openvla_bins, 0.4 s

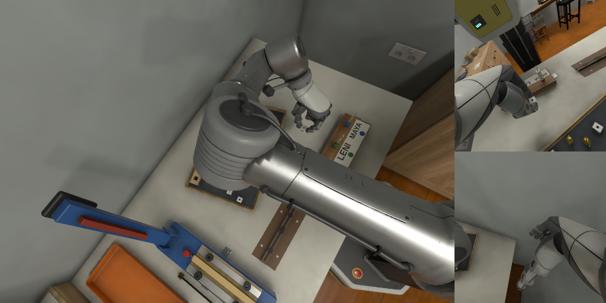R 226 -401 455, 13 34 93, -63 -70 34, 104, tips 9 -10 133, 25 112 135, 7 113 135, -11 113 131. L 226 -73 691, 4 44 90, -83 -48 28, 3, tips 16 -37 134, 17 -65 136, 7 -48 70, -11 -45 62. Camera 778, -13 -34 -93

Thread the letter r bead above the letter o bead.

128 128 128 128 128 128 255 128 128 128 128 128 128 128 128 128 128 128 128 156 166 87 129 127 126 0 128 128 128 128 128 128 128 128 128 128 128 128
